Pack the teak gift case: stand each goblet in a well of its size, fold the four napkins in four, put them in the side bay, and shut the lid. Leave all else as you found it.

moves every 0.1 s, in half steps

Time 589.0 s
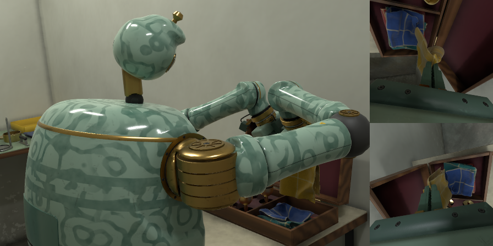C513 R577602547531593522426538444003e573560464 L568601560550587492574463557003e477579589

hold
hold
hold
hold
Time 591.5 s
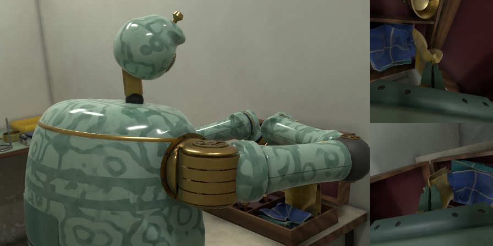C513 R578618552545583534435556450003e573573464 L569617564564577503566444551003e469593589

R480510486 L482508486
R482510486 L480510486
R482508486 L480510486
R482510486 L481510488
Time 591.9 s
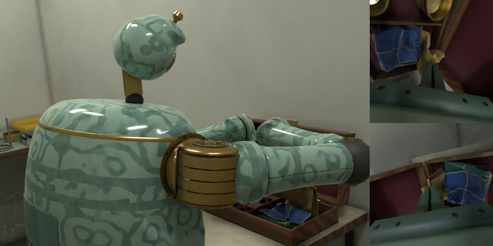C513 R575620549545583534434556450003e574574462 L565619561564577503566444551003e467595589

R482510486 L483510489
R483510489 L484510487
R487508491 L486508488
R490506493 L490506493
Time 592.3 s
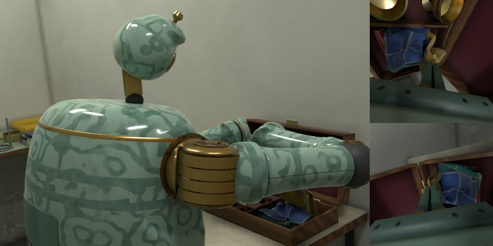C513 R571623547545583534435556450003e574575461 L562621559564577503566444551003e465596590

R494504495 L493504496
hold
hold
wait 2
R496500498 L499500497
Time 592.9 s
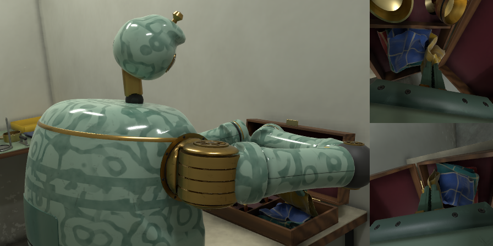C513 R571623546545583534434556450003e574575461 L561622558564577503566444551003e464597590

R495500497 L496500495
R492502494 L492502494
R489504490 L488504492
R486506488 L485506490
